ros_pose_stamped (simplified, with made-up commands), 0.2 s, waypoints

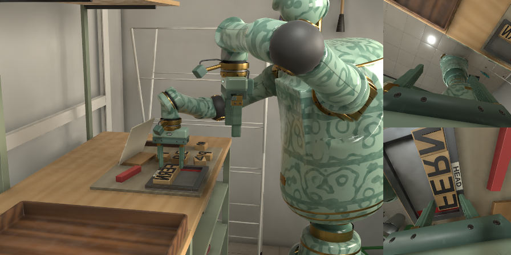R 478 -185 44, -1 -1 -100, 97 -24 0, 57. L 333 185 254, 0 0 -100, 0 -100 0, 110. Camera 485 1246 494, -5 -97 -22, -100 5 0
right_pose: {position: {x: 0.4777, y: -0.1853, z: 0.0440}, orientation: {x: 0.787, y: 0.616, z: -0.006, w: 0.003}}
right_gripper: {position: 0.0567}
left_pose: {position: {x: 0.3326, y: 0.1848, z: 0.2538}, orientation: {x: 1.000, y: 0.000, z: 0.000, w: 0.000}}
left_gripper: {position: 0.1100}

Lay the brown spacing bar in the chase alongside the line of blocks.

right_pose: {position: {x: 0.4771, y: -0.1862, z: 0.0495}, orientation: {x: 0.788, y: 0.616, z: -0.005, w: 0.003}}
left_pose: {position: {x: 0.3327, y: 0.1848, z: 0.2535}, orientation: {x: 1.000, y: 0.000, z: 0.000, w: 0.000}}
